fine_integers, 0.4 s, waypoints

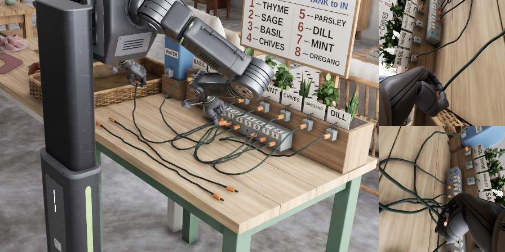R 396 -130 90, 24 -38 -89, 67 73 -12, 0, tips 14 32 90, 16 46 91, 5 38 53, -9 36 47, -18 35 42. L 389 352 98, 19 40 -90, -77 63 12, 0, tips 15 -32 90, 16 -46 91, 5 -38 52, -9 -36 47, -18 -35 42. Base. Camera -812 -1364 826, 60 69 -39, 76 -64 4
39589,-12970,9004,9655,25684,-3868,0,1448,3248,8994,1562,4619,9119,547,3773,5278,-886,3615,4681,-1828,3500,4245,38859,35220,9809,-11447,25086,4155,0,1452,-3217,8993,1567,-4615,9081,540,-3826,5229,-885,-3597,4698,-1840,-3522,4231,0,0,0

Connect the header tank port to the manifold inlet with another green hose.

41851,-3452,8312,5596,26793,-3729,0,1845,5329,7497,2062,2618,7620,548,3777,5272,-907,3641,4672,-1769,3420,4306,42233,36427,10865,-7083,26433,4024,0,1846,-5376,7416,2072,-2709,7599,540,-3748,5296,-903,-3619,4694,-1782,-3445,4289,1,-2,-1
